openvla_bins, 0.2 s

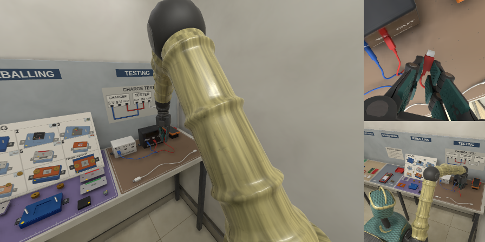R -106 103 821, 1 93 36, 99 3 -11, 15. Base. Camera 475, 0 -93 -36

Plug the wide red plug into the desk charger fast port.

97 135 110 128 88 113 0 128 128 128
